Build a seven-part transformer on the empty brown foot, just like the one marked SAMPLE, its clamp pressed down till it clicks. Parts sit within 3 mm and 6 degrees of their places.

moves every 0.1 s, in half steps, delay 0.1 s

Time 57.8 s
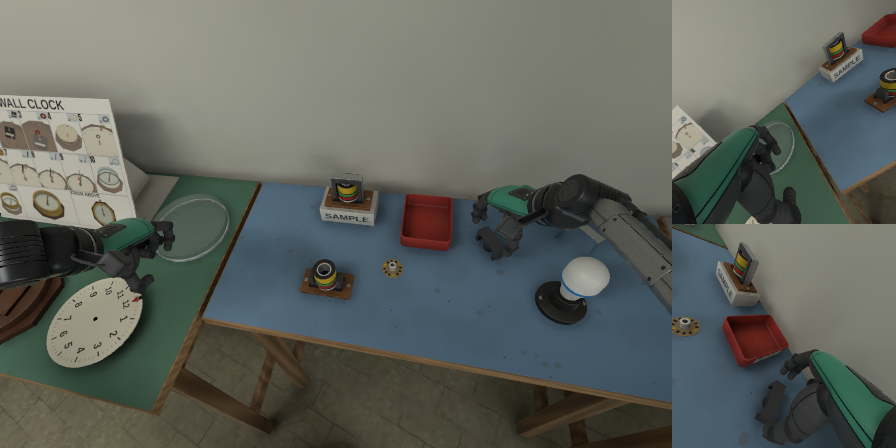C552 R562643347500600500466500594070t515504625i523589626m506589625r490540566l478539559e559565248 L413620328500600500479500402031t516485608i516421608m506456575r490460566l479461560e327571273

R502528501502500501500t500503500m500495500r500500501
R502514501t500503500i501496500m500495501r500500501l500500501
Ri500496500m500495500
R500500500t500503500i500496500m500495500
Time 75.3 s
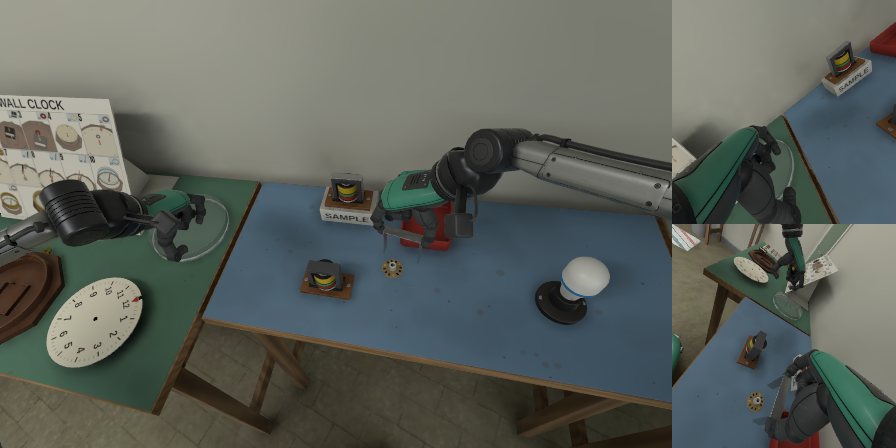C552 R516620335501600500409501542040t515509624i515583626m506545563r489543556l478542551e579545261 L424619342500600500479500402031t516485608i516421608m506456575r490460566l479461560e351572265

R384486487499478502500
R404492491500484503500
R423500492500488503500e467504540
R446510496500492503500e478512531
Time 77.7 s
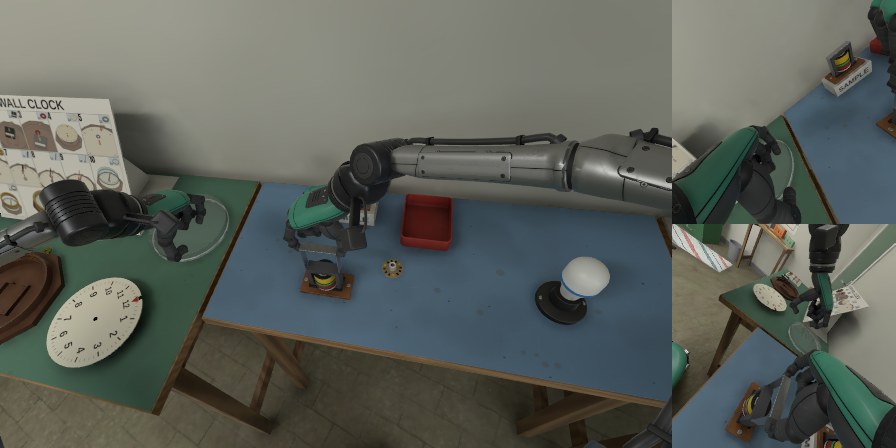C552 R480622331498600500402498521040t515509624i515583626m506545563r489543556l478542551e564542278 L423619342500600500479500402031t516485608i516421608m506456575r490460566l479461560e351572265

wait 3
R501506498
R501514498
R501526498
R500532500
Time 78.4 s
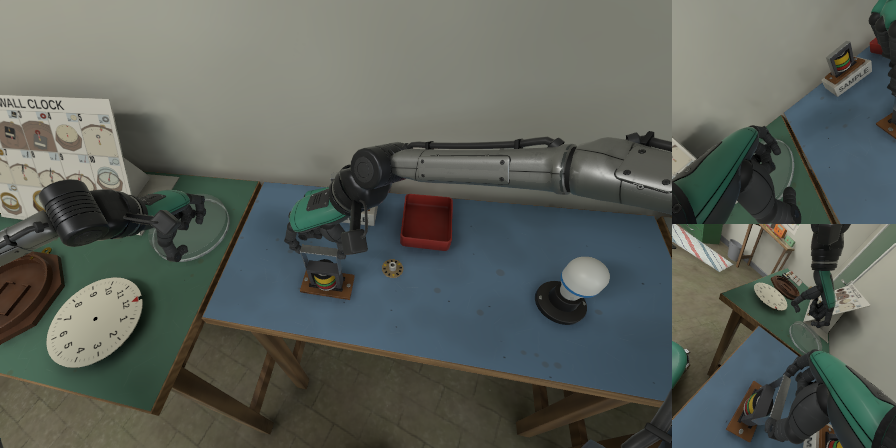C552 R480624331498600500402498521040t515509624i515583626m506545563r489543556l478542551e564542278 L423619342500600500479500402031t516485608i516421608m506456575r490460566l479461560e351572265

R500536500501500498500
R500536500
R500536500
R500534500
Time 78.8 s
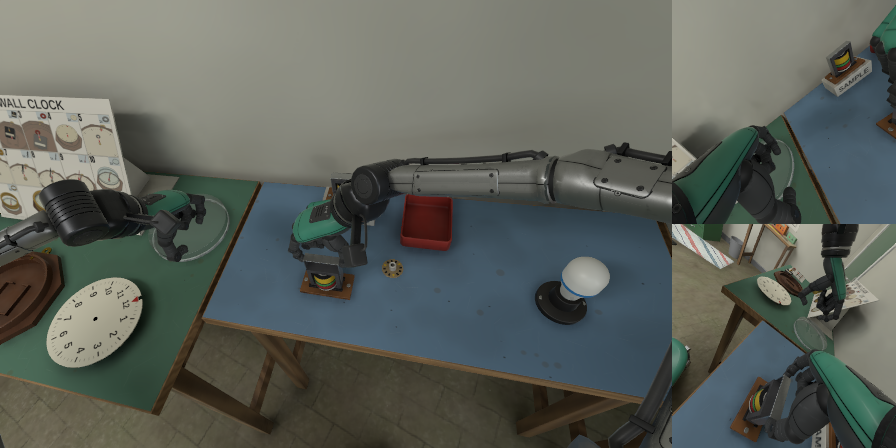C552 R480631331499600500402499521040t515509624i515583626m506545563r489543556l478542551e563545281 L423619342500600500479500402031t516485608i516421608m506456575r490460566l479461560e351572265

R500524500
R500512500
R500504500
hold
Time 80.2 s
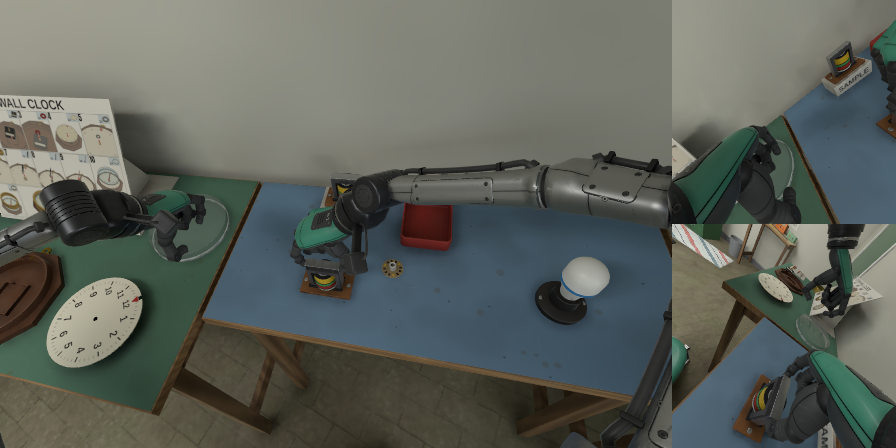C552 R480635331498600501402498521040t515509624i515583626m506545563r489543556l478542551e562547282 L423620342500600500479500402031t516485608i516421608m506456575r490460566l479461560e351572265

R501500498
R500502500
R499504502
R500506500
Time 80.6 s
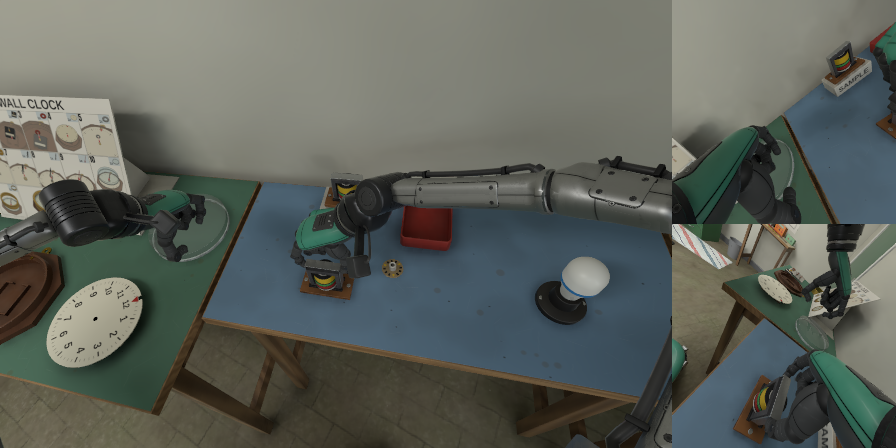C552 R480635331497600501402496521040t515509624i515583626m506545563r489543556l478542551e563547281 L423619342500600500479500402031t516485608i516421608m506456575r490460566l479461560e351572265

R500506500
hold
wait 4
R500502500t501527497i502474496m500500501r500500501l500500501
R500506500t503541490i504461489
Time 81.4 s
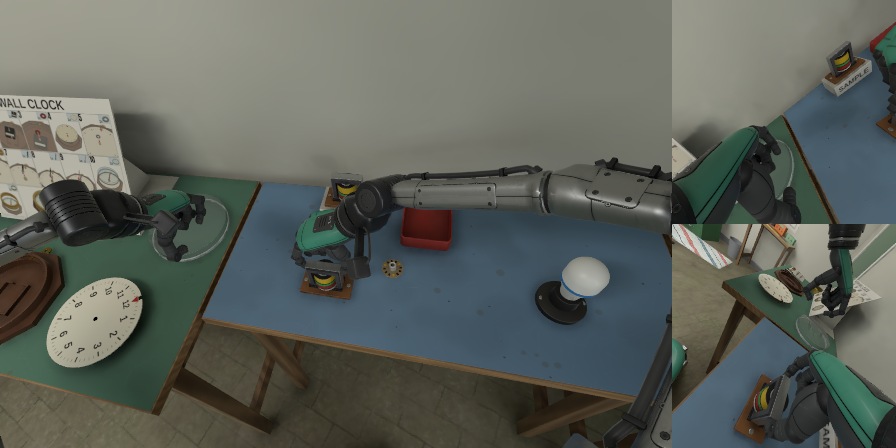C552 R480637331497600501402496521040t515509624i515583626m506545563r489543556l478542551e563548282 L423619342500600500479500402031t516485608i516421608m506456575r490460566l479461560e351572265

R500508500t503544488i504458487
R501512498t504544488i505457487m500500499r500501499l501500500
R501516498t504544488
R501522498
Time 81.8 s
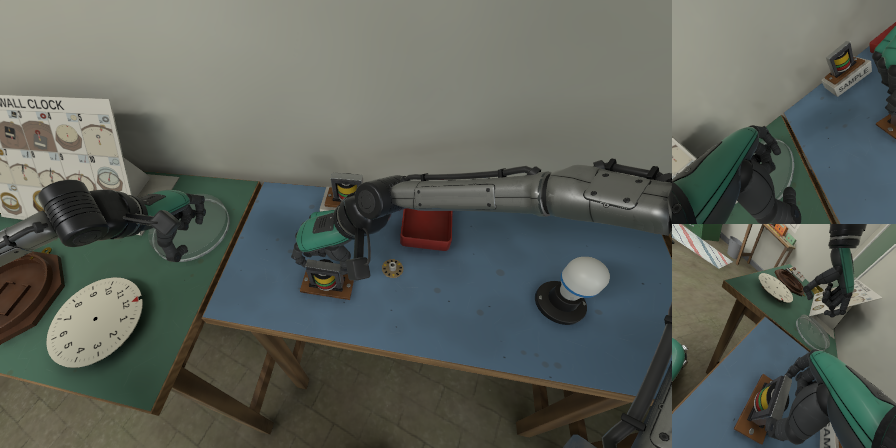C552 R480637331497600502402496521039t515510624i517583625m506545564r490543557l478542552e563548282 L423619342500600500479500402031t516485608i516421608m506456575r490460566l479461560e351572265

R499526494i489458486l500500499
R495522504t505542486i487481492
Rt507541485i492489496 L497502505
Rt506536486i498495499
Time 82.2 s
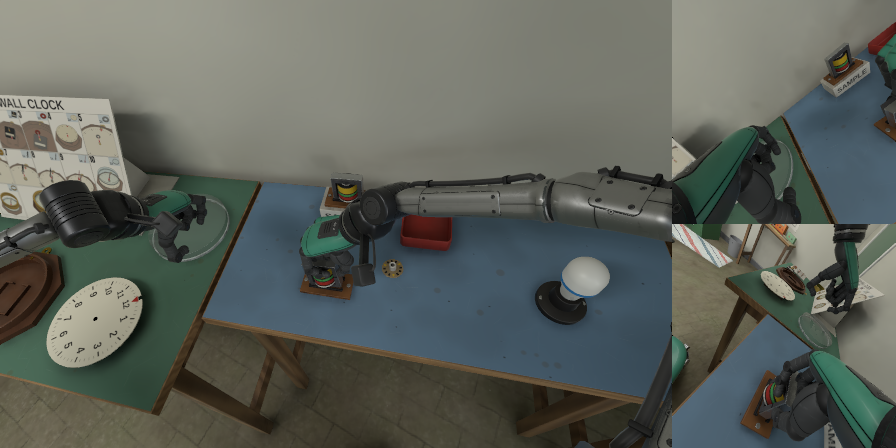C552 R482639330497600501402497522003t513526622i522544615m506545563r490543556l478542551e563549282 L424619341500600501479500402031t516485608i516421608m506456575r490460566l479461560e351572265

R495504504498500499500i500494498 L494504505 B500500500
hold
hold
R492508501i501494496
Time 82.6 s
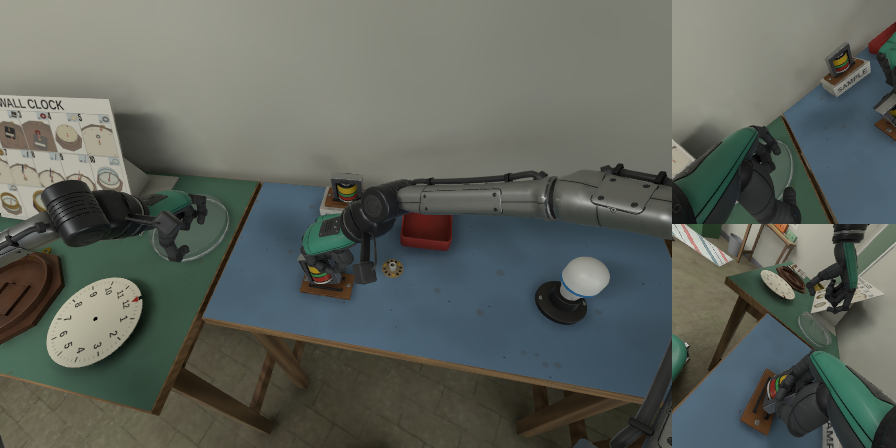C552 R483639330498600501402498522000t512533621i520542616m506545563r490543556l478542551e564549281 L424619342500600500479500402031t516485608i516421608m506456575r490460566l479461560e351572265

Rt507528487
Rt506524490i500497498
R492508501502498501500t506518494i500502501
R491510499504498501500t506514496i499506503
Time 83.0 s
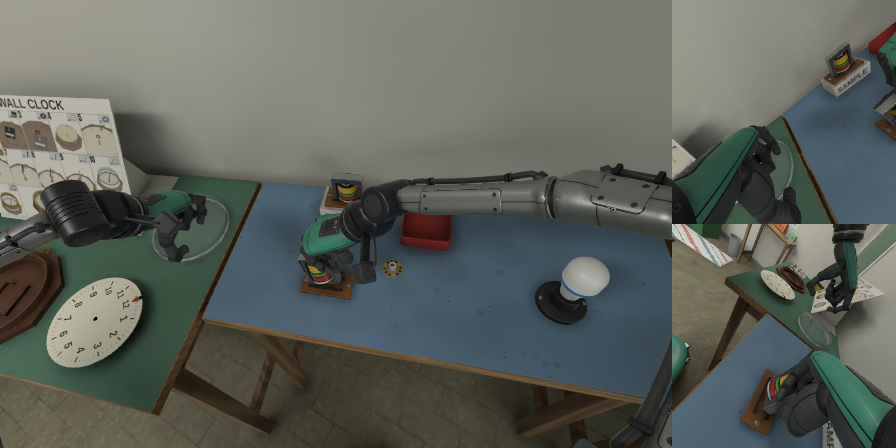C552 R483639330498600501402498522000t511533621i519543616m506545563r490543556l478542551e564549282 L424619342500600500479500402031t516485608i516421608m506456575r490460566l479461560e351572265

R491510499507498500500t506511498i499509505
R491510499508496499500t505509498i498510505
R491510496508496499500t505508499i498511505
R492510497507498497500t504507499
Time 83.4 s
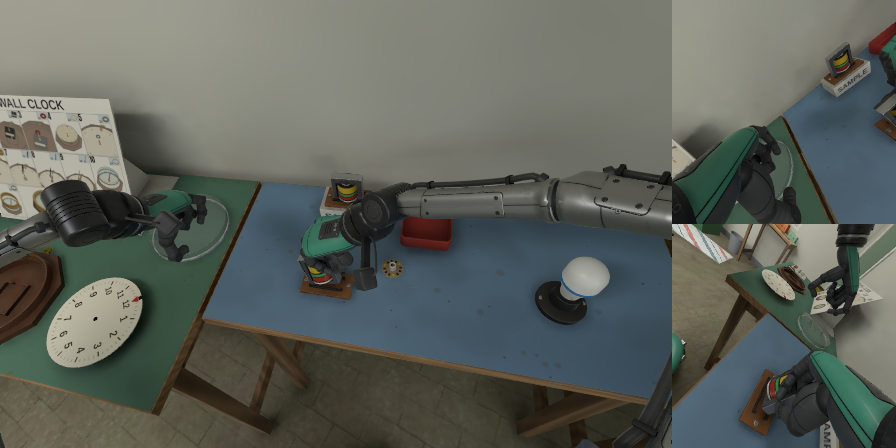C552 R482639330498600506402497520000t512532622i519545617m506545563r490543556l478542551e564548281 L424619342500600500479500402031t516485608i516421608m506456575r490460566l479461560e351572265

R492510497i498511505
Rt504505499i498512505
hold
Rt504513497i499502502
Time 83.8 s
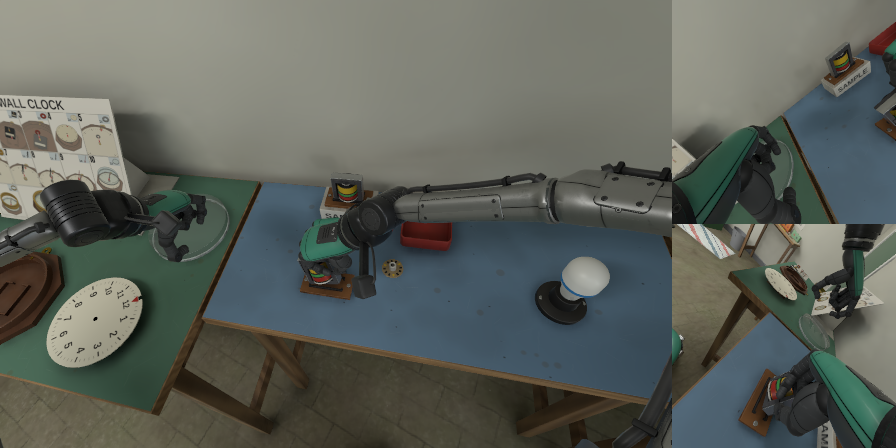C552 R482639329499600509402497519001t512530623i518549619m506545563r490543556l478542551e563546281 L424619342500600500479500402031t516485608i516421608m506456575r490460566l479461560e351572265

hold
hold
hold
hold
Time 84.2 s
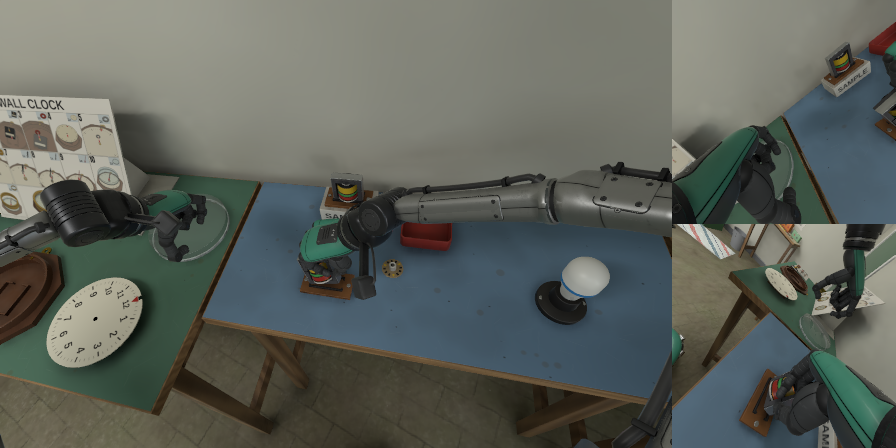C552 R482639329499600509402497519001t513530623i518548620m506545563r490543556l478542551e563546281 L424619342500600500479500402031t516485608i516421608m506456575r490460566l479461560e351572265

Li500500501
Lt501502505i499496507
Lt503510513i498487514
Lt502519515i499478514
Lt498523510i501479508
Lt498517504
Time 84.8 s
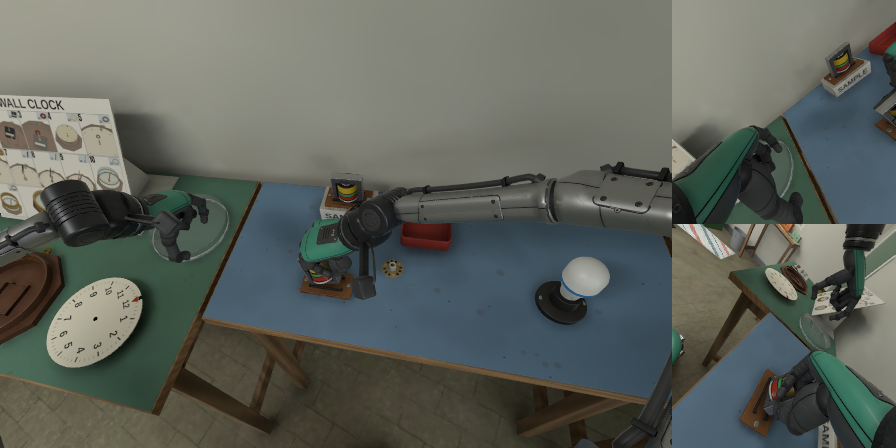C552 R482639329499600509402497519001t513531623i518548620m506545563r490543556l478542551e563546281 L424619342500600500479500402048t518495620i514407622m506456575r490460566l479461560e351572265

Lt498509500
Li500499500
Lt499501500
hold
L502502501498500499500t500496501i500504501
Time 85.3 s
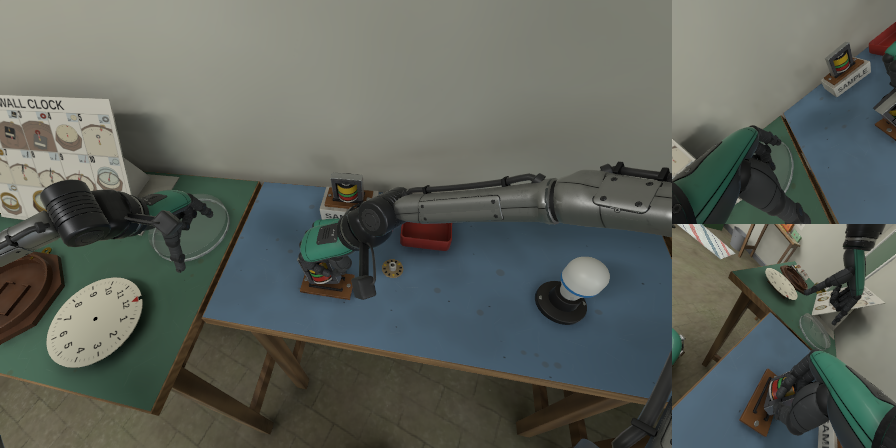C552 R482639329499600509402497519001t513531623i518548620m506545563r490543556l478542551e563546281 L424619342500600500479500402072t516512623i515394624m506456575r490460566l479461560e351572265

L509504504496500495500t500490502i500509502
L523506509493500490500t500486501i500511501
L538510512487500481500t500488501i500513501
L550512513482498473500t500492500i500512500
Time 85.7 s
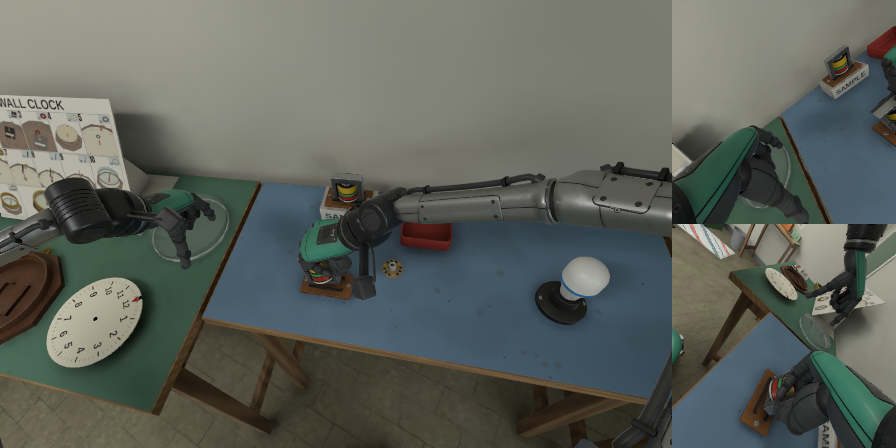C552 R482639329499600509402497519001t513531623i518548620m506545563r490543556l478542551e563546281 L426620342502600499479499402063t515507624i515401625m506456575r490460566l479461560e352573266

L551514514480498469500i500512500
L547514514480498469500t500498498i500510500
L544514511480498469500t500493499i500505500
L542514510480498469500t500497500i500501500
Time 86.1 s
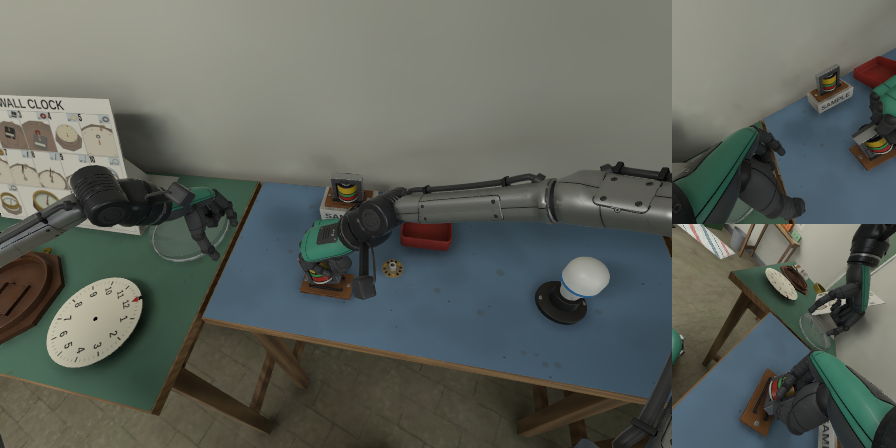C552 R482639329499600509402497519001t513531623i518548620m506545563r490543556l478542551e563546281 L438622344523596485478490403044t515496625i515418626m506456575r490460566l479461560e357576271

L541518507479498468500t500496500i500506499m500500499r500500499l500500499
L541520507482498467500i500501500r500500501l500501500e520524514
L543522506482498467500t500496500l500500501
L542524503482498467500t500496500r500500501l500500501
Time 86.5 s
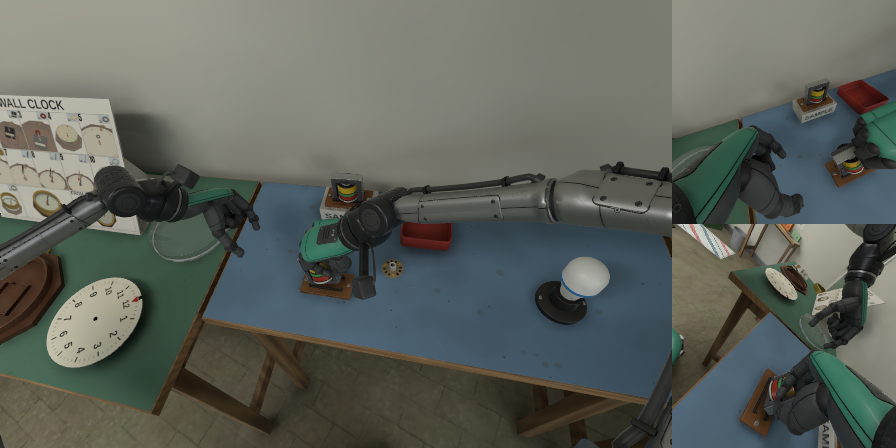C552 R482639329499600509402497519001t513530623i518548620m506545563r490543556l478542551e563546281 L448625345544586472476481405036t515491625i515423625m506456574r490460565l479461559e361581274

L546528498480498466500t500499500i500501500
L549534493482498470500t500495499i500507499m500500499r500500498l500500498
L550540484486498475500t500498500i499500500m500500501r500500499l500500499
L548542478490498483500m500500501
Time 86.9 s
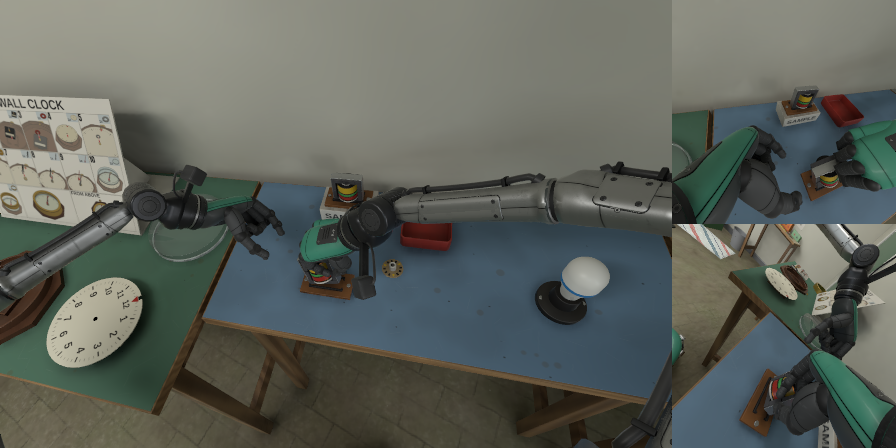C552 R482639329499600509402497519001t513530623i518548620m506545563r490543556l478542551e563546281 L458630345562569462472474407033t515487624i515423625m506456574r490460566l478461560e365589276

L537538479i500496500r500500501
L528528485
L516516492
L506510495
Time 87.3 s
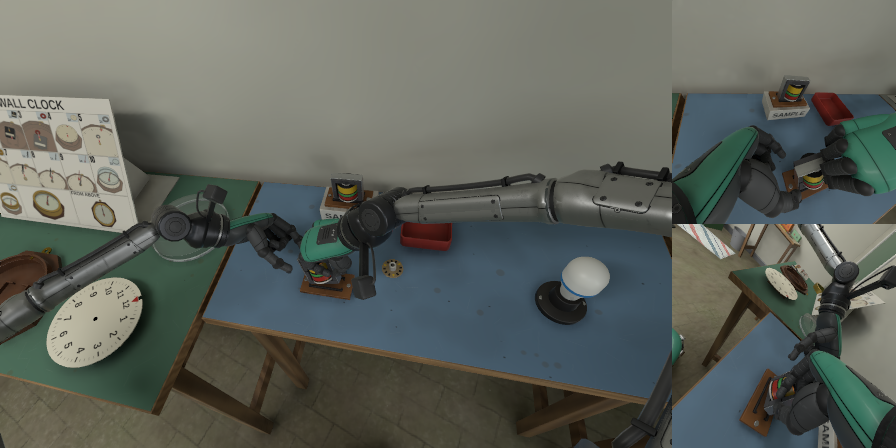C552 R482639329499600509402497519001t513531623i518548620m506545563r490543556l478542551e563546281 L466636341567563460471472408032t515486624i515421625m506456575r490460566l478461559e368595276

hold
hold
hold
hold
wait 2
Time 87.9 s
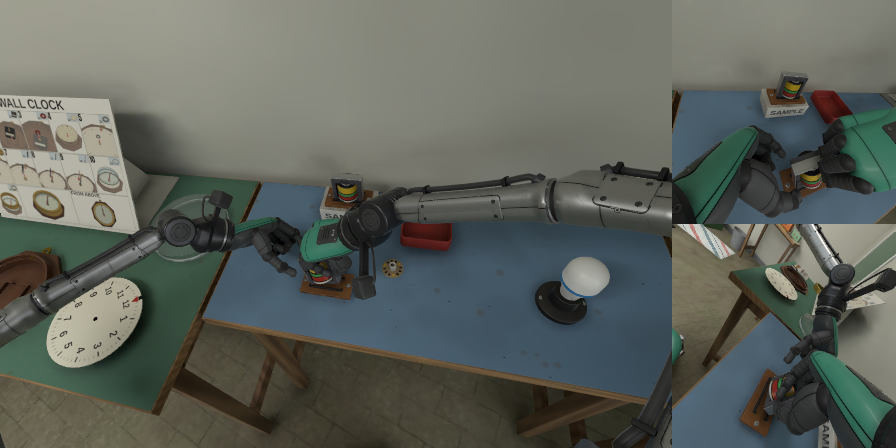C552 R482639329499600509402497519001t513530623i518548620m506545563r490543556l478542551e563546281 L468638340567563460471472408032t515486624i515421625m506456575r490460566l478461559e368595276

hold
L498500503
L497500505
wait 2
L502506497t500498500i500501500
L506510495t500494500i500505500
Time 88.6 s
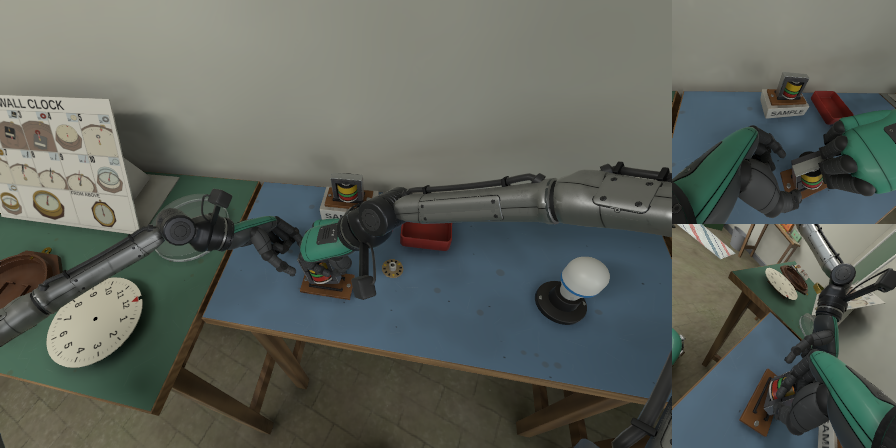C552 R482639329499600509402497519001t513530623i518548620m506545563r490543556l478542551e563546281 L467638340567563460471473408032t515486624i515421625m506456575r490460566l478461559e369595276

L511514491
L513516492t500495500i500504500
L513516489502500501500i500502500m500500499e503500502
L511516491t500493499i500507499m500500498r500500498l501500499e503498502
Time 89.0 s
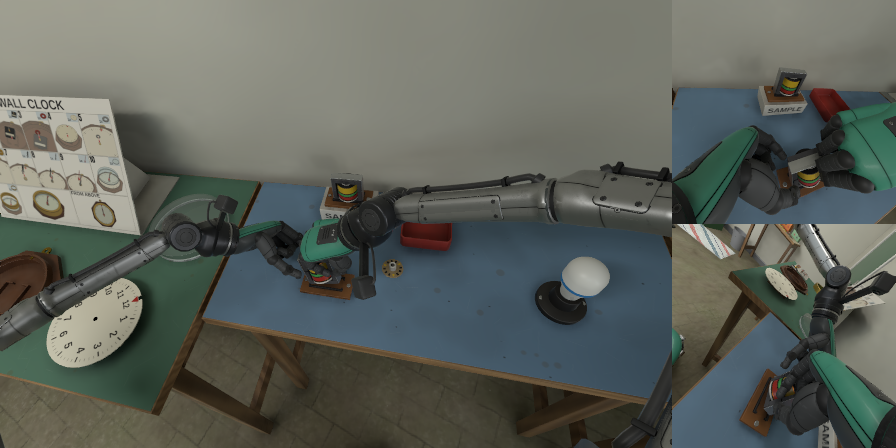C552 R482639329499600509402497519001t513530623i518548620m506545563r490543556l478542551e563546281 L469640339567563460471473408025t515481625i515425625m506456575r490460566l478461559e369596276

L507512493t500499500i500501500m500501500r500500499l501500500e502500501
L505510496t500494499i500506499m500500499e502502501
Lt500503501i500498501m500500501r500500501l500500501
Lt500503500
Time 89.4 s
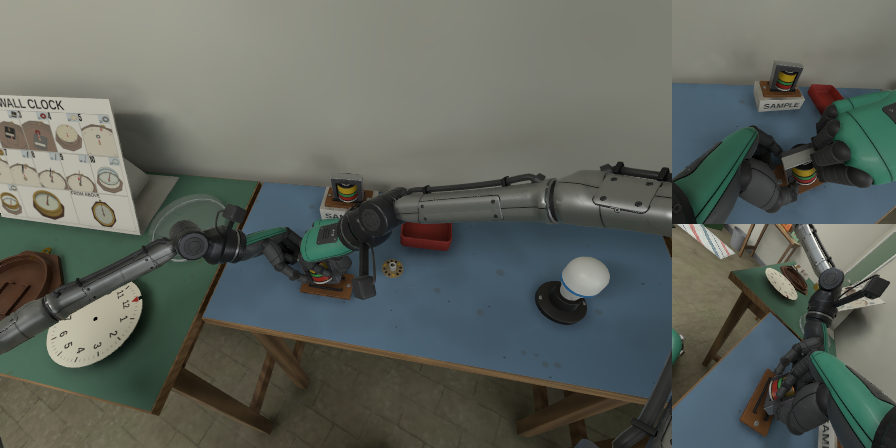C552 R482639329499600509402497519001t513531623i518548620m506545563r490543556l478542551e563546281 L472643337566564460471473408019t515477624i515429625m506457574r490460565l479461559e370596276

hold
hold
hold
L497500500t500497500i500504500
Lt500495500i500506500
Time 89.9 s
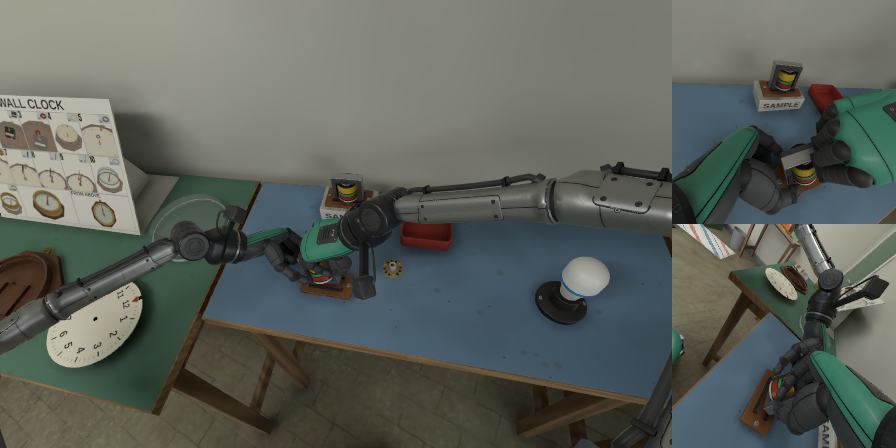C552 R482639329499600509402497519001t513531623i518548620m506545563r490543556l478542551e563546281 L472643337566564461471473408022t515479624i515427626m506457574r490460566l479461560e370596276

L498500499
Lt500496500i500506500
Lt500496500i500506500
Li500506500
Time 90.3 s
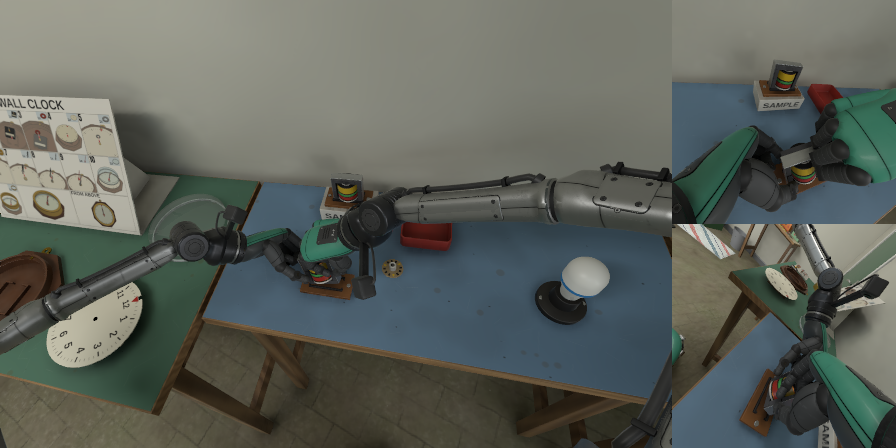C552 R482639329499600509402497519001t513531623i518548620m506545563r490543556l478542551e563546281 L472643336566564461471473408015t515475624i516433626m506457574r490460566l479461560e370596276

Lt500496500
Lt500496500i500501499
Lt500496500
R496506499 L497500500t500497499i501508498
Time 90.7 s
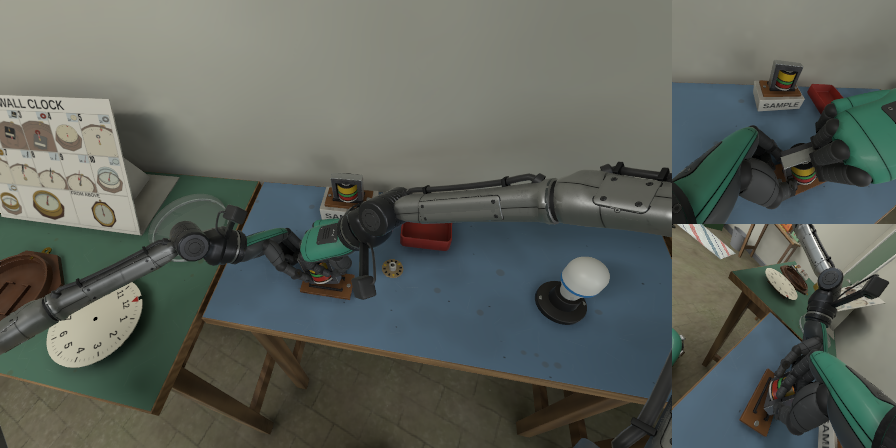C552 R482639329499600509402497519001t513530623i518548620m506545563r490543556l478542551e563546281 L472643336566564461471473408010t515471624i515436626m506456574r490460566l479461560e370596276

R497504498 Lt500490497i502516496m500500498r500500498l500499498
R498502496 Lt501483494i503523492m500500497r500500497l501500497
R497498493i500502501 Lt502481494i504523492m500500497l501500497
R498494489 Lm500500497r500500497l501499497
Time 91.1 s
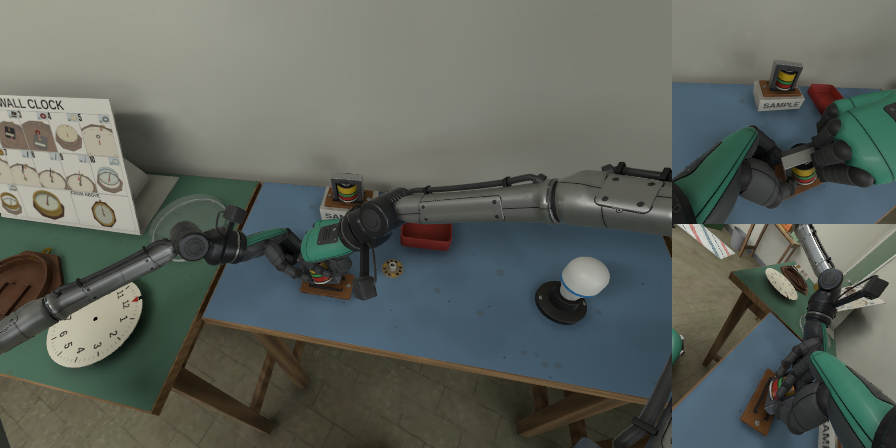C552 R482639329499600509402497519000t513532623i518549621m506545563r490543556l478542551e564546280 L472643337566564461471473408008t515470624i515438626m506456572r490460564l479461558e369596276

R499490487t504512497i500499500 Lm500500497r500500497l501500498
R502486487 Lm500500497l500500498
R504482488t502506499i500499500l501500501 Lm500500497r500500497l500500498
R508476489497500500500t501504500i500498500
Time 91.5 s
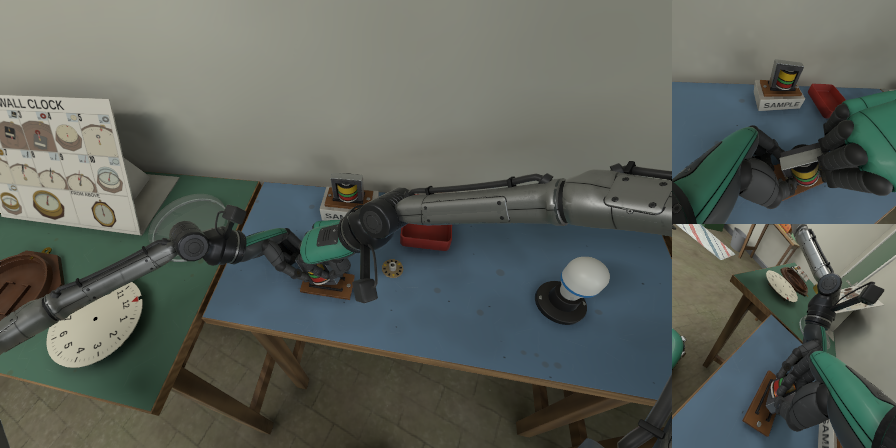C552 R482638327499600509402497519000t515538622i517552622m506545563r490543556l478542551e565544279 L472643337566564460471473408007t515470624i518439626m506456569r490460561l479460555e369596276

R514470490496500499500m500500501r500500501l500500501 Lt501480493m500500497r500499497l500499498
R523456489490502500500t500494502i499507502m500500502r500499502l500500501
R526446487486502500500t500475504i498526504m500499507r500498505l501499503 Lm500500497r500499498l500499498
R523454489488502499500t500462502i498539502m500500507l501498504
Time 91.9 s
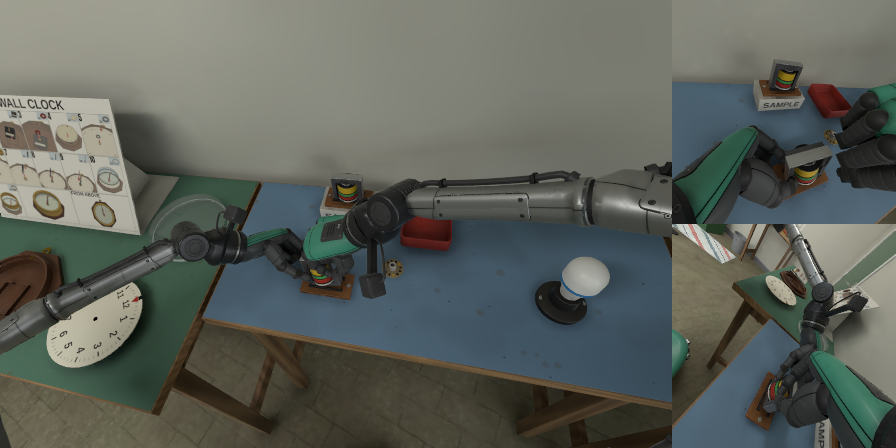C552 R485632325499600507402498519000t515540622i517552623m506545563r490543556l478542551e569543274 L472643336566564460471473408008t517470624i518439626m506456566r490459558l479460553e370596276

R513472492491502499500t500467500i499533500m500499504r500498507l501498507
R505488496m500500506 Lm500499499r499499499l500499499
R500496500498500499500r500499504
Rr500500502
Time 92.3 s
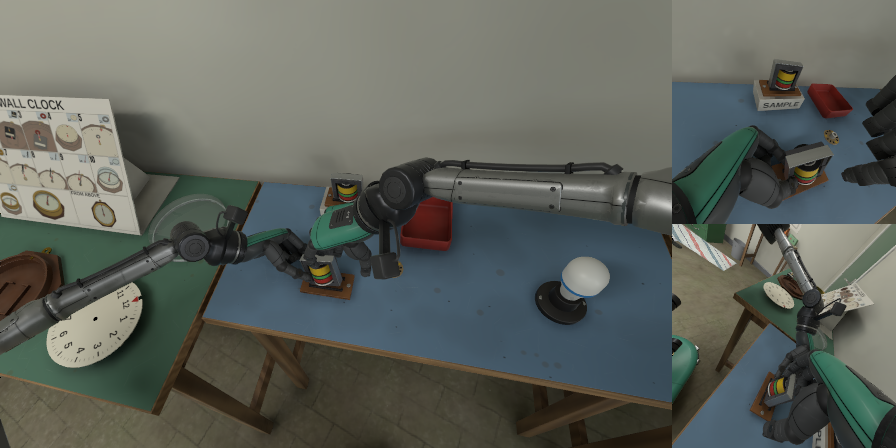C552 R489624323499600500402499521050t515503625i515592625m506544571r490540564l479539558e572543270 L472643336566564461471473408008t517470624i518439626m506456563r490459557l478459551e370596276

Rm500500501 Lr500498499
hold
hold
L497498500503498500500
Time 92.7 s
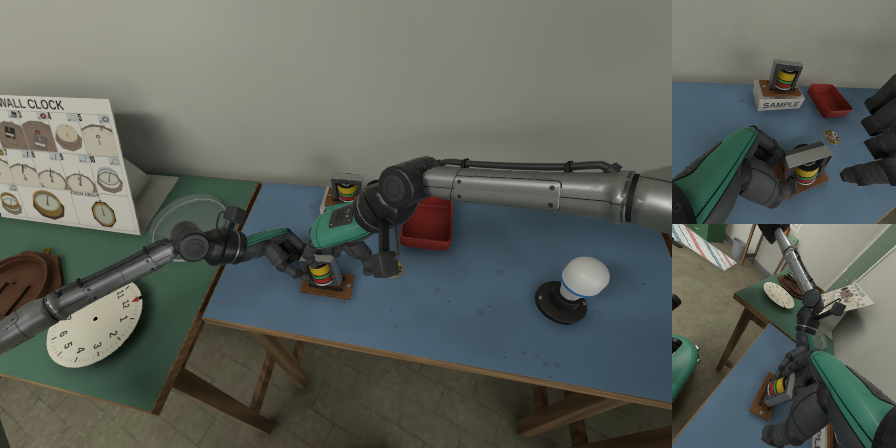C552 R489624323500600500402500521053t515500624i515593625m506544574r490540566l479539559e572543271 L472643336566564461471473408008t517470624i518439626m506455563r490457556l478458551e370596276

L497496500504498501500
L497496500506498502500
L497496500508496503500
L498498499509496501500
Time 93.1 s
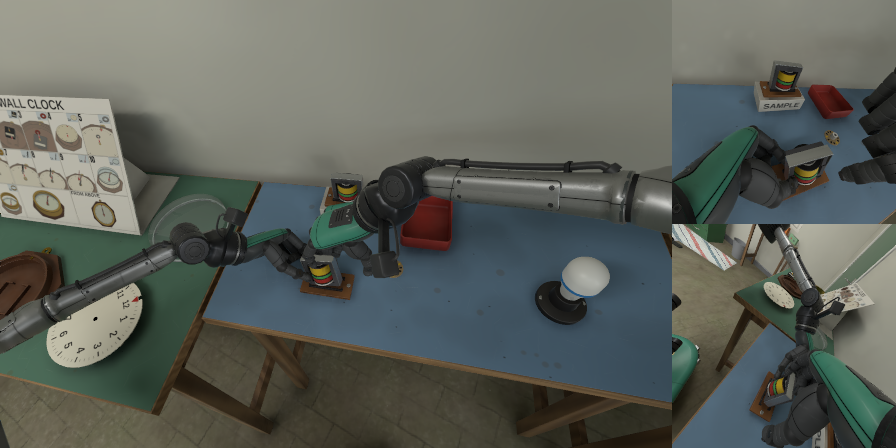C552 R489624323500600500402500521053t515500624i515593625m506544574r490540566l479539559e572543271 L472643336566565463472475407008t517470624i518439626m506455563r490457556l478458550e369596276

L497498498512498501500
L495498497513498499500
L495498497513498499500
L495498497511498498500
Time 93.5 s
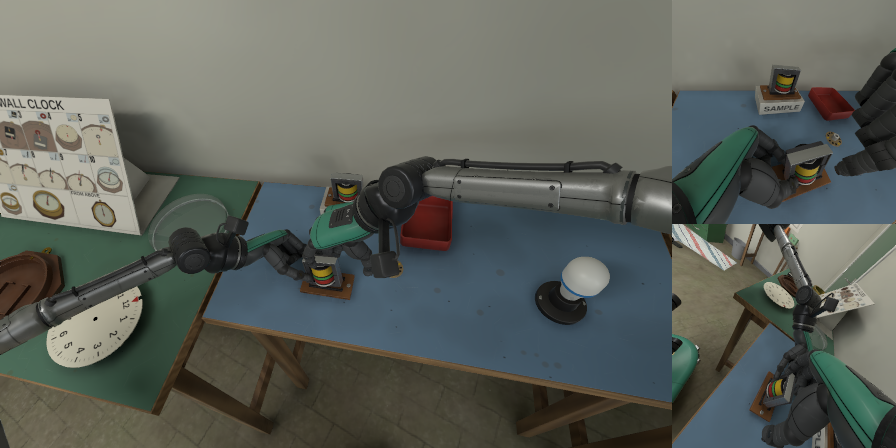C552 R489624323500600500402500521053t515500624i515593625m506544574r490540566l479539559e572543271 L472643336566568469475482405008t518470624i518439626m506455563r490457556l478458550e367595275

L497498498511498498500
L497498498512498501500
L496498495512498501500
L495498497510498500500
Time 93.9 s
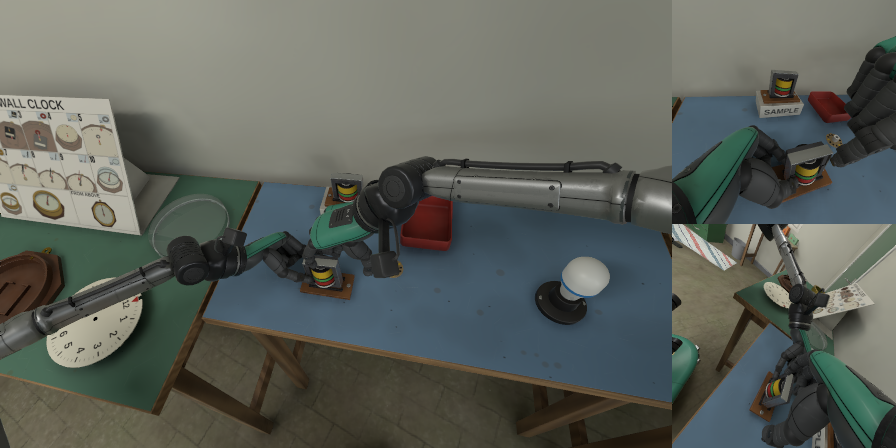C552 R489624323500600500402500521053t515500624i515593625m506544574r490540566l479539559e572543271 L472643336567570475476489404008t518470624i518439626m506455563r490457556l478458550e366596273

L495498497510498500500
L498498496510498500500
L498498496510498500500
L497498498
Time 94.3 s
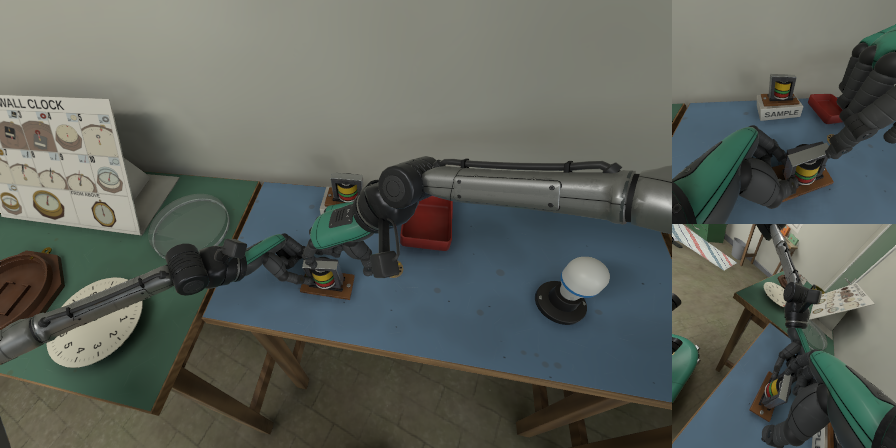C552 R489624323500600500402500521053t515500624i515593625m506544574r490540566l479539559e572543271 L472643335567572481477496403008t518470624i518439626m506455563r490457556l478458550e364597272

hold
L496498499502500501500
hold
hold
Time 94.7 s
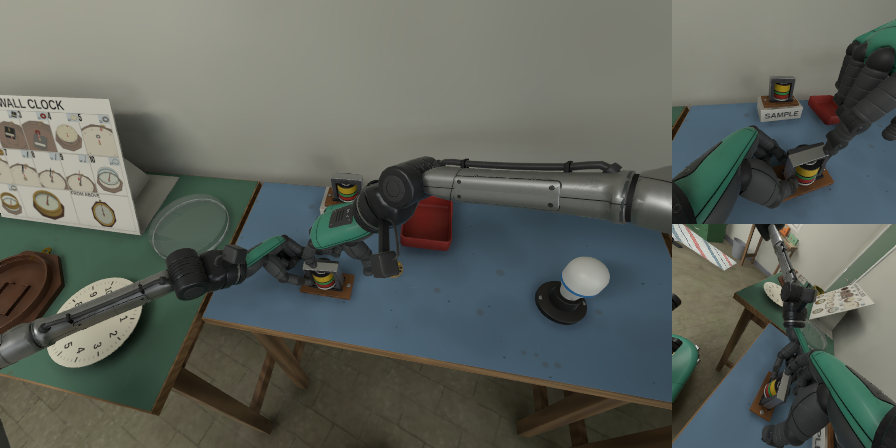C552 R489624323500600500402500521053t515500624i515593625m506544574r490540566l479539559e572543271 L472643335567573484478499403008t518470624i518439626m506455563r490457556l478458550e364598271

L497498500502500501500e500490503
L497498500502500504500e500490503
L497496500504500505500
L498498499504500505500
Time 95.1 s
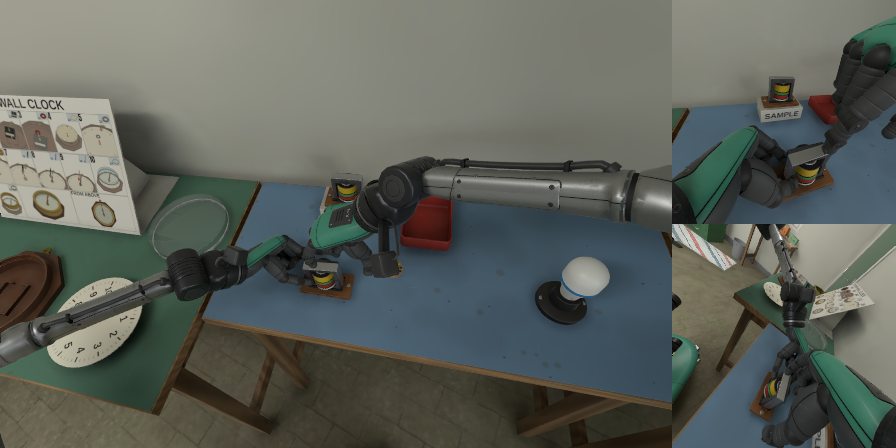C552 R489624323500600500402500521053t515500624i515593625m506544574r490540566l479539559e571543271 L472643335566574485478500403008t518470624i518439626m506455563r490457556l478458550e364597271

hold
L500498500502500504500
L500496500504500505500
L500496500504500505500
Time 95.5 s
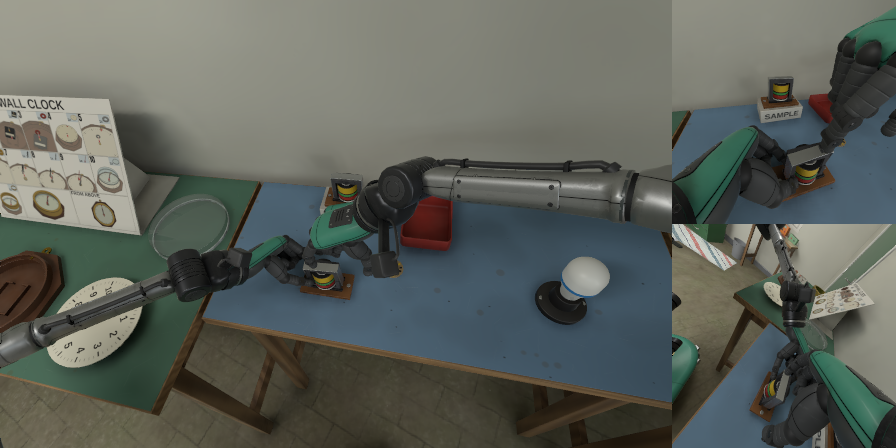C552 R489624323500600500402500521053t515500624i515593625m506544574r490540566l479539559e571543271 L472644335563576486478501403008t518470624i518439626m506455563r490457556l478458550e365597272

hold
hold
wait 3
R509498501500504500500 Lt500490497i500511496
R520498507500510500500 Lt501500500i500500501
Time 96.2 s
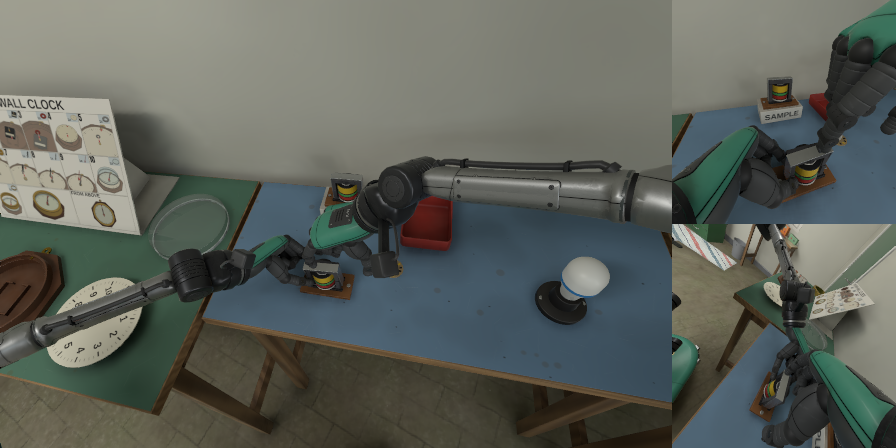C552 R489624323500600500402500521053t515500624i515593625m506544574r490540566l479539559e571543271 L472643335562578488478502403008t518470624i518439626m506455563r490457556l478458550e365597272

R538496512500524500500 Lt500501500i500499500
R555494519500538500500e518482461 Lt500501500i501498500
R570494523500554500500e513464450 Lt500501500i500498499
R578494528501566498500 Lt500502500i500497500
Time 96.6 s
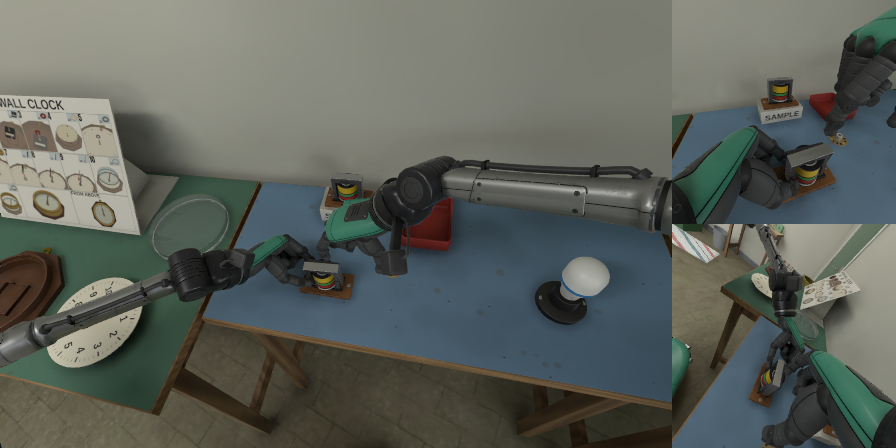C552 R494624325500600500405500532053t515500624i515593625m506544574r490540566l479539559e574542266 L472643335562578488478502403011t518473625i518438627m506455563r490457556l478458550e365597272

R581492528501572498500 L496494499t499508500i499491500m500501504r500502504l500501503
R582492529501572498500 L492490501t498510500i498489500m500502507
R582490529501566498500 L486484502t498507500i498492499m500502508r500502507l501502506
R575490529502558497500e436426489 L480478503t498498500i498500499m500500506r500500504l500501503
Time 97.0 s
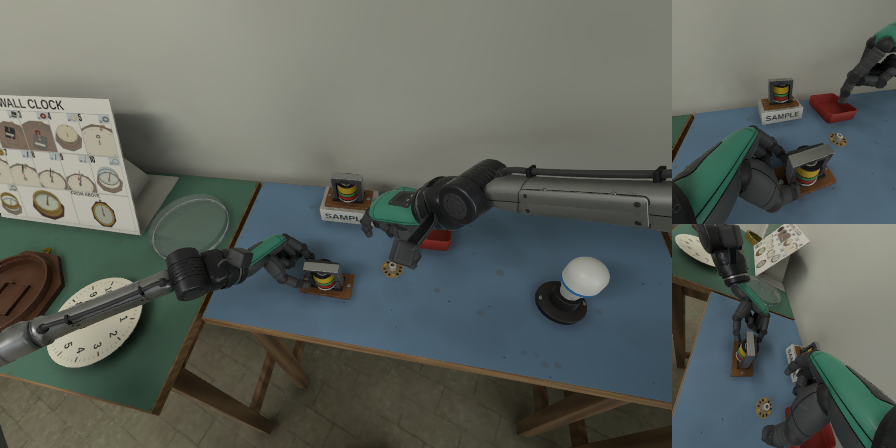C552 R510623330499600499429500570053t515500624i515593625m506544574r490540566l479539559e572529257 L472643335562578488478502403018t517477625i517431626m506456565r490458557l478459552e364597272

R555492519502540497500e455454495 L469464505t499501500i499497500m500499504r500500504l501502503
R532496510501520498500e477478498 L463450508502504501500t499507500i499491500m500499503r500500502l501501503
R517498504 L471448506510518500500t500514500i500485500r500500502
R505498503501502498500 L486456502518536498500t500518500i500483500r500500502
